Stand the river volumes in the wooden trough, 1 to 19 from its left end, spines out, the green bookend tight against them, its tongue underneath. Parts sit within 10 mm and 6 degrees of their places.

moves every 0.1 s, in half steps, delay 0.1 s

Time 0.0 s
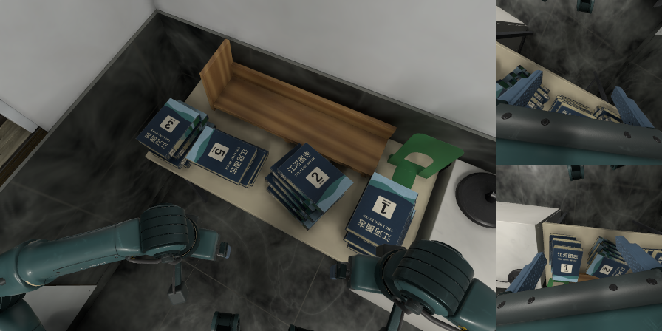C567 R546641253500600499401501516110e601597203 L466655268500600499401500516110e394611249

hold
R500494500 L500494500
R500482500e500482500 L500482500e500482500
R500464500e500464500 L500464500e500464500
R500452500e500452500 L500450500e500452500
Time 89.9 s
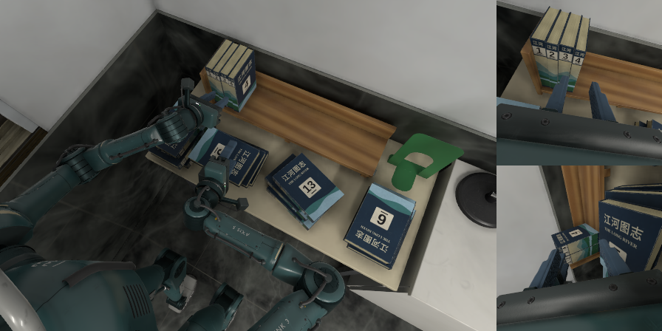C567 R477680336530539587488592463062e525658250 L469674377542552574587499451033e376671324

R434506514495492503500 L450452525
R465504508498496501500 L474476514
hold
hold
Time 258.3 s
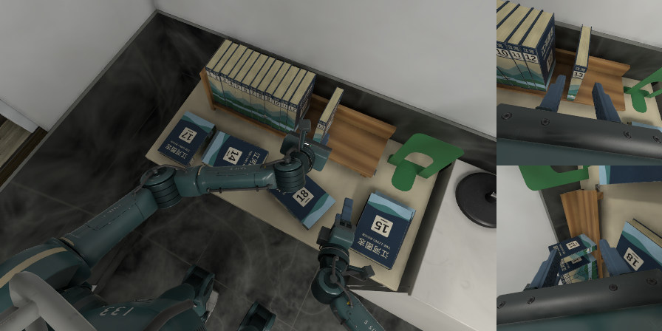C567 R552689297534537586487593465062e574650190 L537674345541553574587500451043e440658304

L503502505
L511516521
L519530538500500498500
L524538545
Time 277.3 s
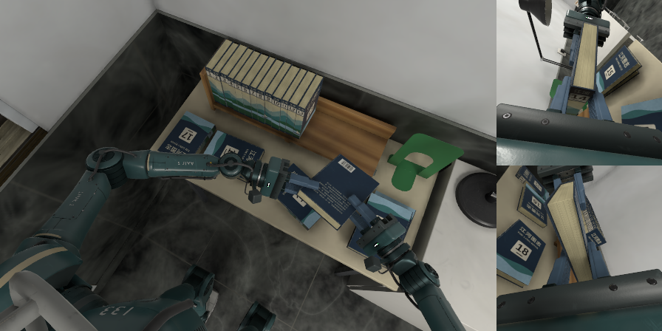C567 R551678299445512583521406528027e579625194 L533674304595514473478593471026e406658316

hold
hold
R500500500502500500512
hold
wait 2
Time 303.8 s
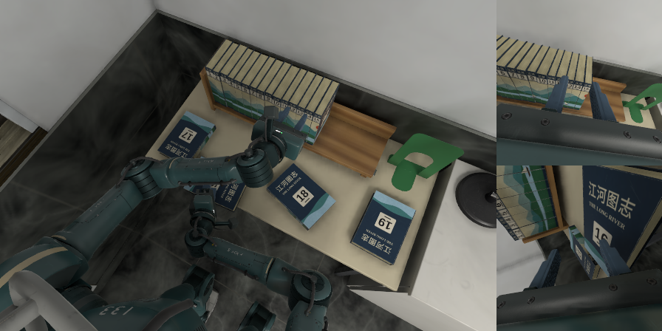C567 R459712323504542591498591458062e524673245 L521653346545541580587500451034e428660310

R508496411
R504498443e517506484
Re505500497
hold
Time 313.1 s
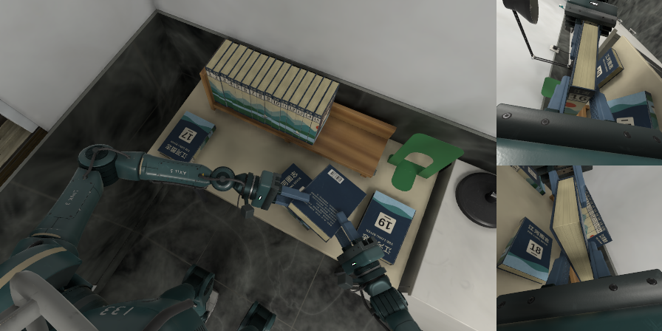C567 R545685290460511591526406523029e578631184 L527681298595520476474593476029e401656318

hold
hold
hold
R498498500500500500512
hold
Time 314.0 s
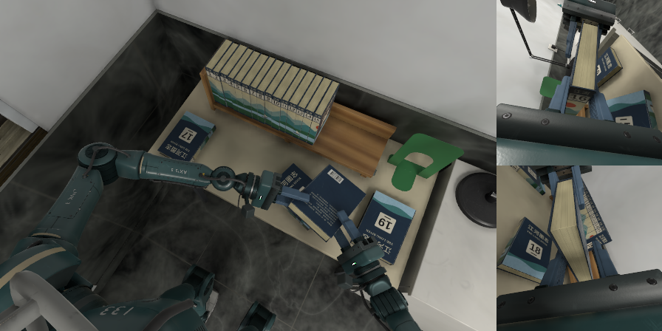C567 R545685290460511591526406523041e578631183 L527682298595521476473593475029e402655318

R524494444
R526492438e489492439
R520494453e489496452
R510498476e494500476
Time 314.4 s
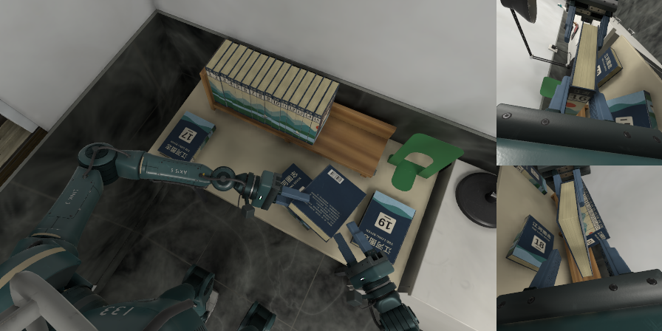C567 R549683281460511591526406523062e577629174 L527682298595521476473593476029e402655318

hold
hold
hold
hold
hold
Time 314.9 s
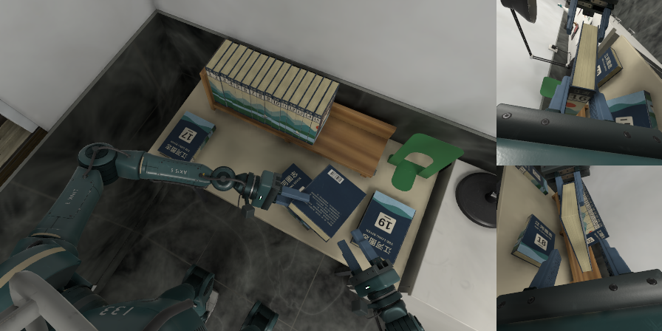C567 R550683278460512591526406523062e576629170 L527682298595521476473593476029e402655318

B500496500
B500489500
B500480500
B500473500
B500469500
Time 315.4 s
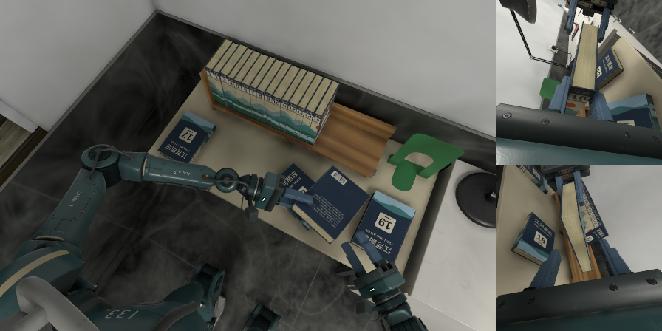C567 R553683276460512591526406523062e580629169 L530682297595521476473593475029e405655316

B500468500
B500469500
B500474500
B500480501
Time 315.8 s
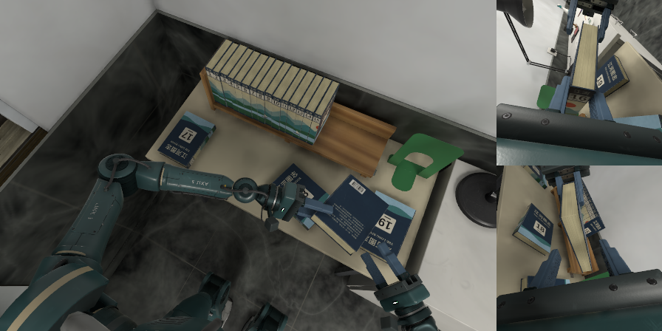C567 R566683269460511591526406523062e593629161 L543682289595521476473593476029e419655308

L498496500 B500488501
hold
hold
hold
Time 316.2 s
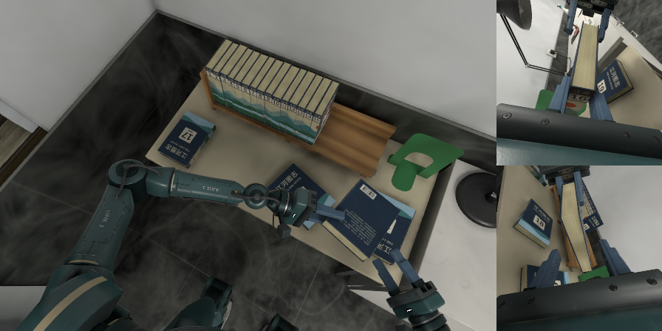C567 R570683267460511591526406523062e596629159 L547682287595521476473593476029e421655307

hold
hold
R500498506498506522500 L503494521486482499500
R501498513499514545500 L505490547470466495500
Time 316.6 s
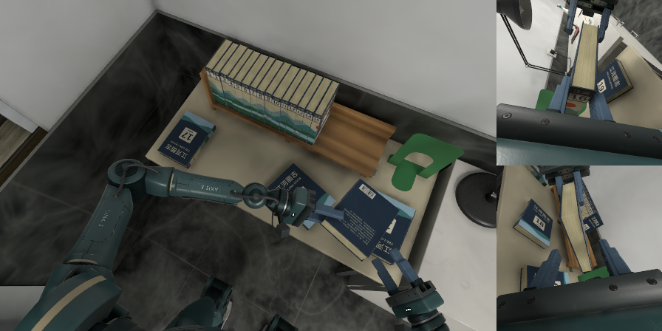C567 R570683267460511591527406523062e596629160 L547682287595521477473593475029e421654307

R500498515498518557500 L506486559463458491500
R500498515498518557500 L507484555463458491500
R500498515498516557500 L507482555463456491500
R503500513498516557500 L505482555465458491500
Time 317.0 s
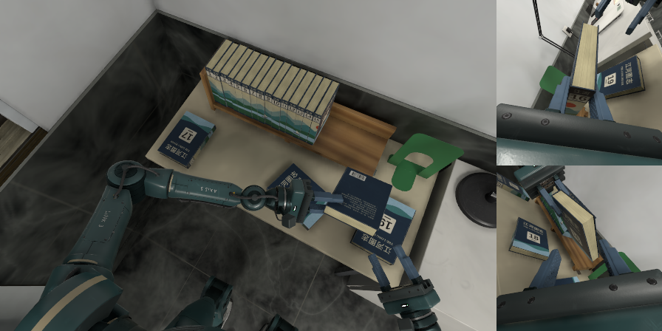C567 R570683270468500595559422520062e597632163 L548680298599516499486585448028e420655306

R505500514498518557500 L504486557463458491500
R503500513498518557500 L505484555465458491500
R503502513498518557500e501516521 L503486554465458491500
R505500514498518557500e500514523 L502486556466458489500
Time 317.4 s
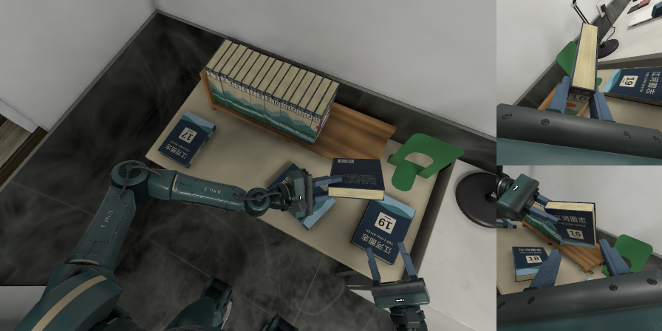C567 R571683273484491598590458511062e597636168 L549678311594516530512566425028e424656306

R503500513498516557500e499516520 L500488558466458489500
R503502513498516555500e499514518 L498490555465458491500
R503504513498518557500 L499490553465456491500e534516488
R503504513498518557500 L501490554465456491500
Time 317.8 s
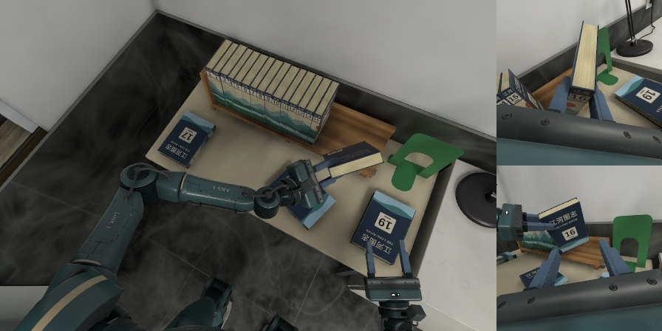C567 R571683276501489599600498499062e597639172 L549676323582524553540543419028e431658304

R503504511498518557500 L499492553465458491500
R503506511498516555500 L499490553467458492500
R503506511498516555500 L497492551467458492500
R503506511498516557500 L498492549467458492500
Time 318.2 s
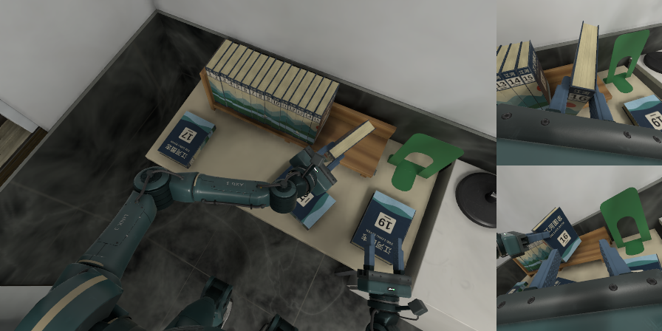C567 R572685279517495598591538486062e596642175 L549676334563537568566521428028e440658302

R503506511498518557500 L496496550469460492500
R501506513498518557500e499504520 L494502550471462493500
R501508513498518557500e501500521 L488516555479472493500
R501506511498516557500 L484524554489484495500
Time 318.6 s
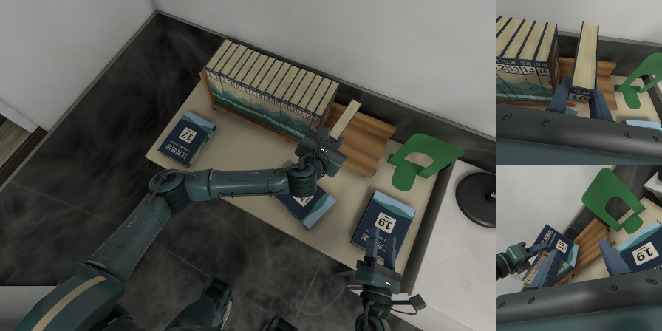C567 R573686281529506595566571475062e596643178 L548676345545551573584503446028e449656300

R499508510498516555500 L485522535496492499500
R497506512498518555500
R498508510498518557500 L500496498502500499500
R498508510498516557500
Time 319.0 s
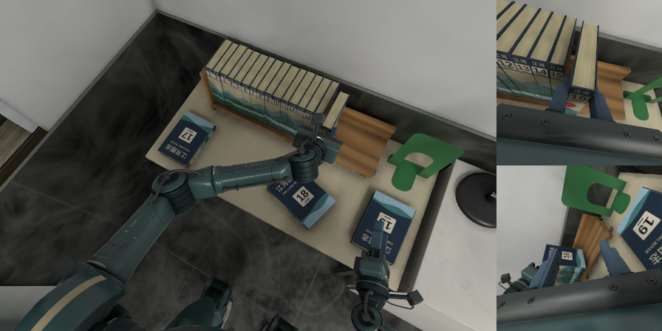C567 R573687283535519592534589469062e596644180 L546680351541554573587500451028e449656300

R497508512498516557500
R497508512497516553500
R496504507497510534500
hold
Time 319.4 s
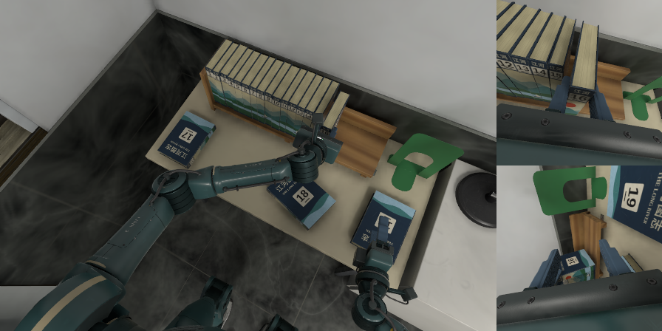C567 R572689286534537586488593465062e596644182 L546680351542554573587500451028e449657300

R500500498 L500496500502500499500
hold
L498498500
L493506504504500499500
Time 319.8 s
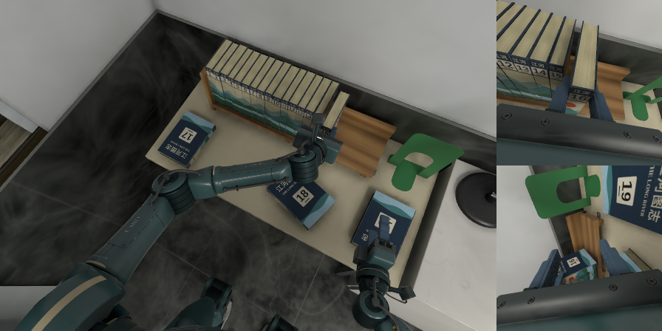C567 R572689286534538586486593465062e596644182 L546680351542553574587500451028e449657300

L487516509506500501500
L484520513
L486518513504500501500
L492516506502500499500
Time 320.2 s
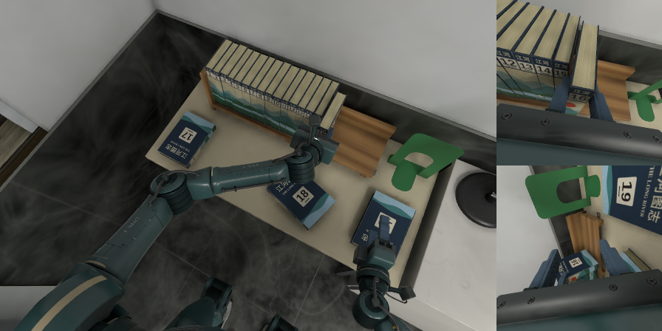C567 R572689286534538586486593465062e596644182 L544683353541553574587502451028e447658300

L495514503500498498500
hold
hold
hold
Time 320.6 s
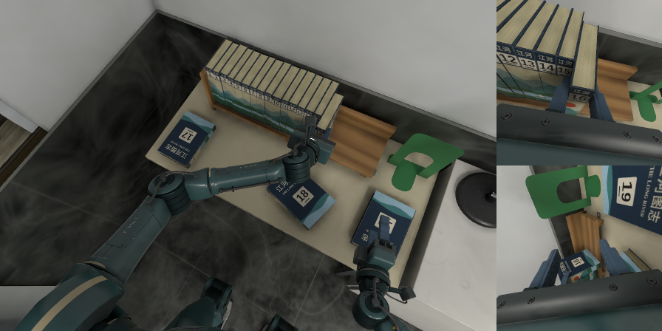C567 R572689286534538586486593465062e596644182 L543685354543552574587500450029e446659300

L498506501500498502512
hold
hold
hold
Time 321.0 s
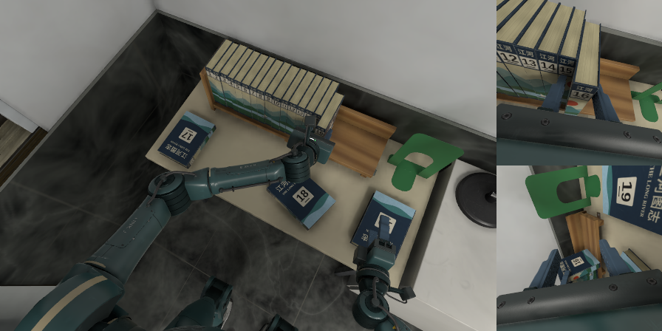C567 R572689286534538586486593465062e596644182 L543686354542552574587500451041e446659300

L491498477
L473494442
L477498428
L507510446
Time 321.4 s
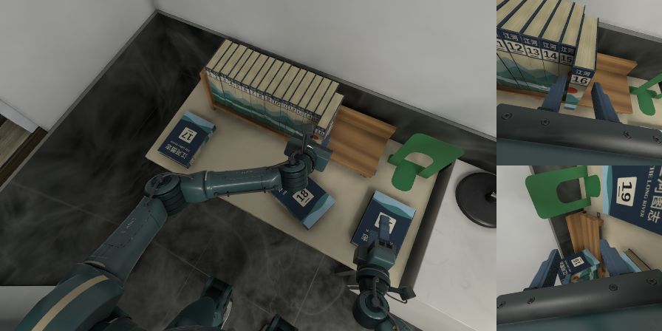C567 R572689286534538586486593465062e596644182 L539685345542552574587500451041e441662300

L536514488
L543510536
L535500556
L525498548
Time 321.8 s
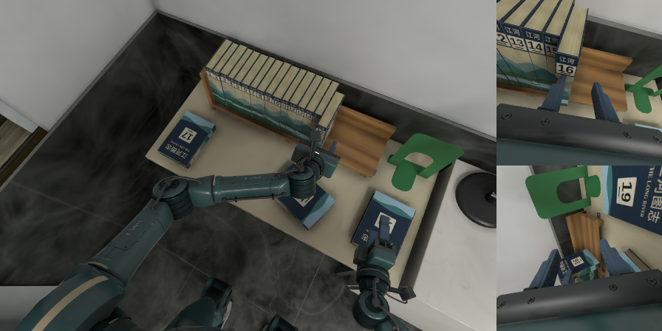C567 R572689286534538586486593465062e596644182 L546687347541552575587501451041e447661298

L515500529
hold
hold
hold
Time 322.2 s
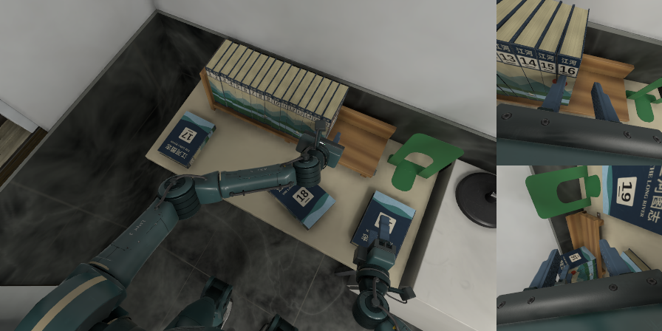C567 R572689286534538586486593465062e596644182 L548687352542552574587500451041e452659298

R481500479500500500488e501498496 L485484469
R461500457e501500486 L471468437
R452498447e499508481 L461458418
R455500449e498510485 L458458423
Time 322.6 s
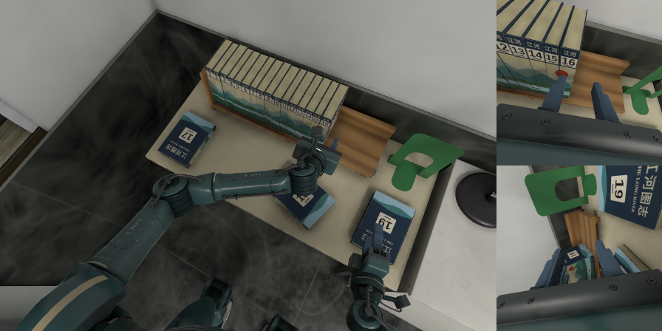C567 R566689279534538586486593465050e596644180 L543681341542552574587500451041e446660299

R473502468 L440460446500502500500
L419456471500506500500
L407454485500508500500
L406454487500508500500
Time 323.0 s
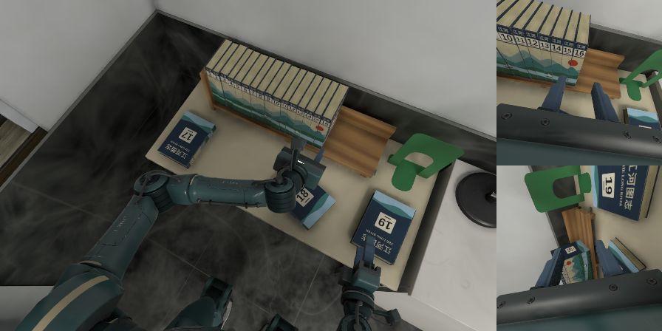C567 R562689275534538586486593465050e596645178 L531673333544552573585500448041e436661302

R500500500 L404454486500508500500
L404454486500508500500
L404456486500508500500
L404454486500508500500
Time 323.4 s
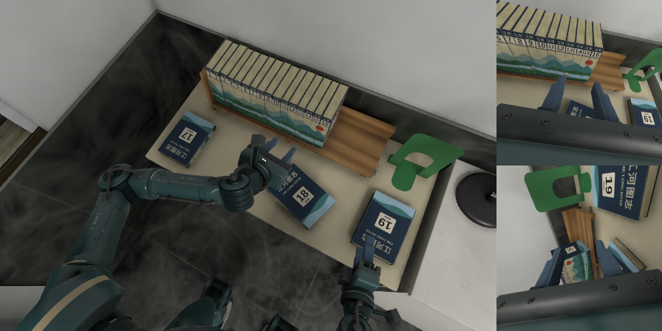C567 R562689275534538586486593465050e596645179 L511664330549552570582500443041e416658305

L406454487500508502500
L404454486500508502500
L404454486500508500500
L411456486500508500500
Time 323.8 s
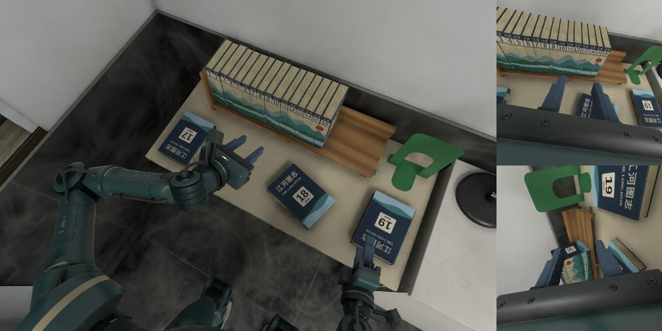C567 R562689275534538586486593465050e596645179 L489654327553552567578500438041e389648302

L445472490
L481490495
L500500500
hold
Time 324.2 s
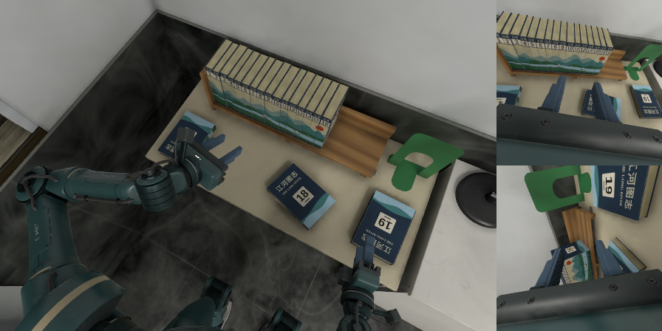C567 R562689275534538586486593465050e596645179 L482650326554552565577500436041e381643299

hold
hold
B503502502
B513506509
B527513520
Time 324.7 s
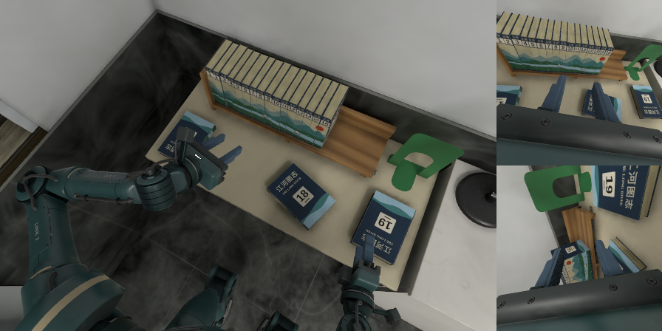C567 R562689277533537587487593465050e596645182 L481650327554552566578500437041e380643300

L499504506500500500500 B539519530
B549525536
B553527539
B554527540
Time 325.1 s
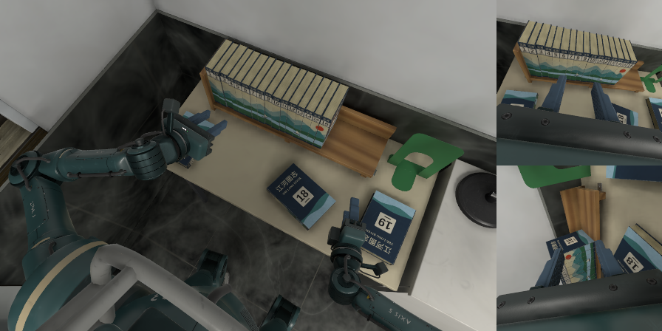C567 R555689303526538589490593464050e597645205 L471650346548552571583500444041e374643308

B550525538
B542521532
L500498498 B531515523
B517508513
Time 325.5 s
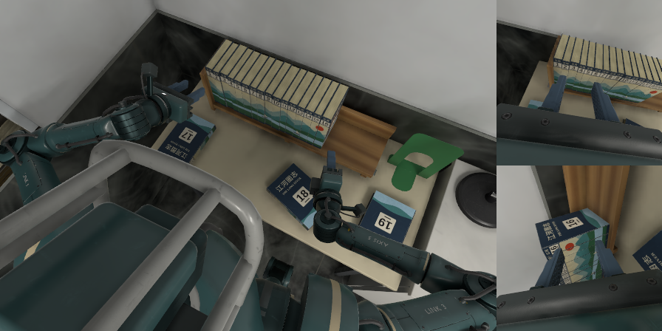C567 R544689336516538591494593463050e596645248 L455651370540552575588500453041e361643323

hold
hold
hold
hold
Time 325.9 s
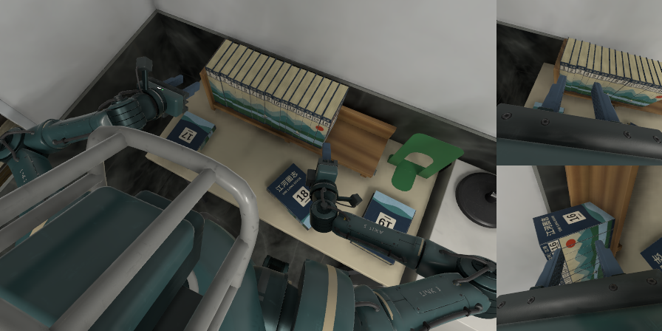C567 R543689337516538591494593463050e596645250 L454650370540552576588500453041e361643324

hold
hold
hold
R516462510486504505500
R532424520473508510500
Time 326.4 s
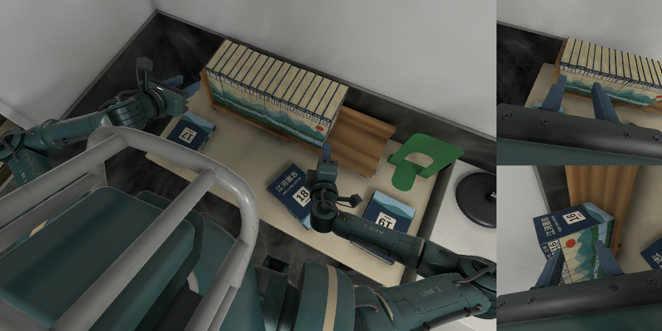C567 R543689337516539591494592462050e596643250 L454650371540552576589500453041e361643324

R537402524466508512500
R536406521466508512500
R538406520466510512500
R539410518466510514500e502436515
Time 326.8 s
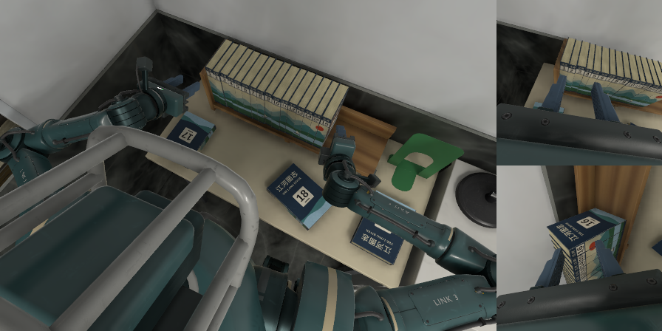C567 R551669343517559579484580443050e598629251 L454650371540552576589500454041e361643324

R542422515466508514500
R547434512466508514500
R554452505466508512500
R562468501468508513500
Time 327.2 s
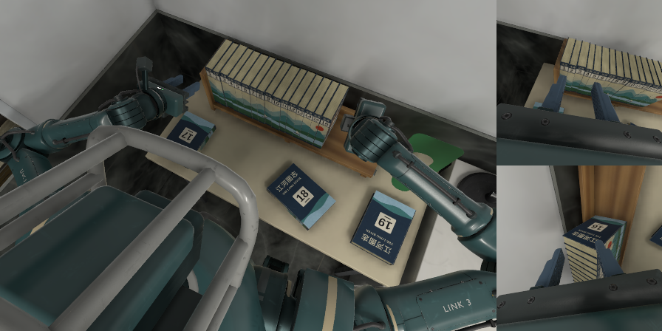C567 R561654346515578561473563427050e598619254 L454650371540552576589500454041e361643324

R569486495470510513500
R579502489470510511500
R588520485471508509500
R593534482471508509500
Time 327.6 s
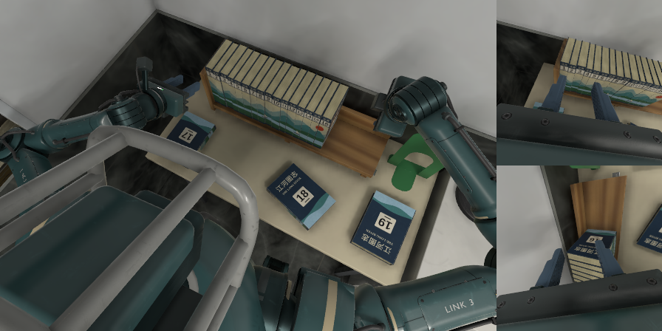C567 R574651345512589544465545418050e598618254 L454650371540552576589500453041e361643324

R598544479470508511500e500502500
R599548477470508511500
R599548476471508509500
R597548475471508509500
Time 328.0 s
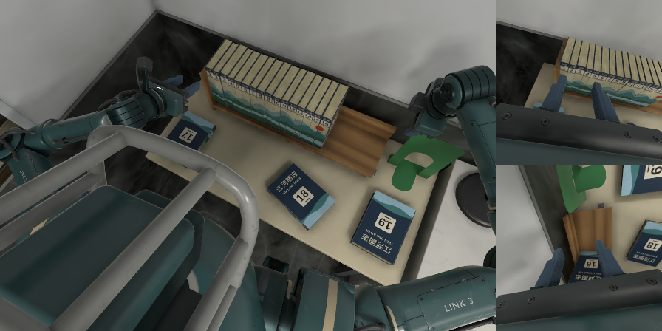C567 R596661340506598521457521412050e597619256 L454650371540552576589500453041e361643324

R599546477473508510500
R592542480475508508500
R559528486483506504500
hold
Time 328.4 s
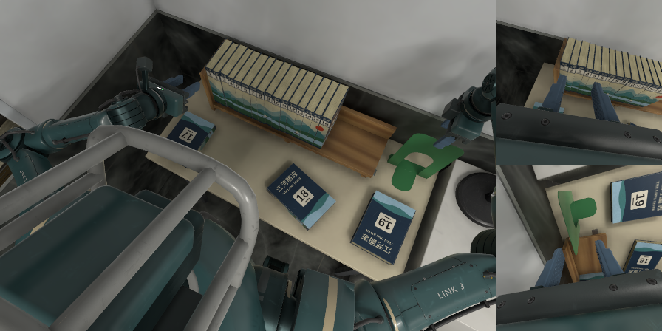C567 R616670336499600501451501413050e595621264 L454650371539552576589500454041e361643324

R502500500
hold
R501506502
R505528512500496500500
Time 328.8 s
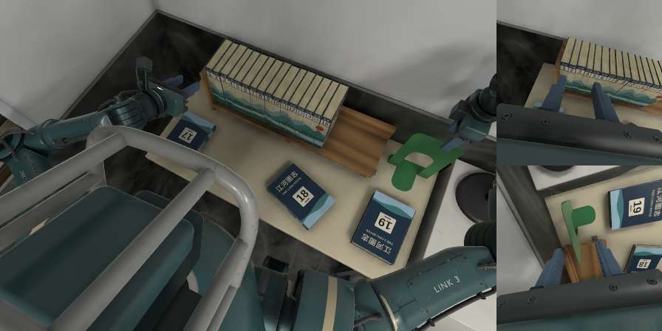C567 R617670336500600500451500413050e595621264 L454650371540552576589500453041e361643324

R509552521500494500500
R508562518
R506560510e495514511
R503556503e497512503
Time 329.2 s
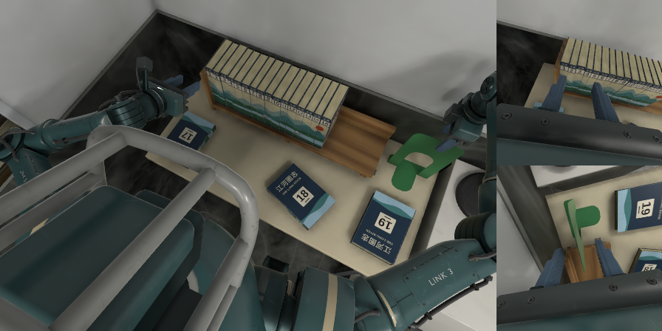C567 R618681339500600500453500412050e593625268 L454650371540552576589500454041e361643324

R500550500e499518498
R498534500
hold
hold
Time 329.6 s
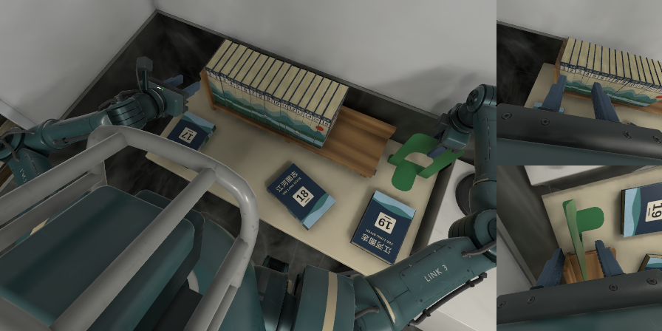C567 R618689339500600500453500412050e593628269 L454650371540552576589500453041e361643324

R500498500500500500460
R502498500500500500460
R500500500500500500460
R500500500500500500462
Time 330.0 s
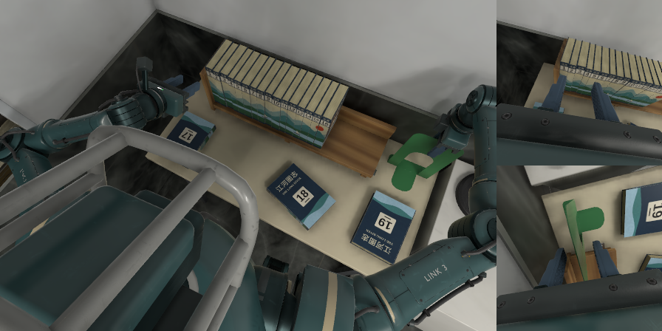C567 R619689339500600500453500412034e593628269 L454650371540552576589500453041e361643324

hold
hold
hold
hold
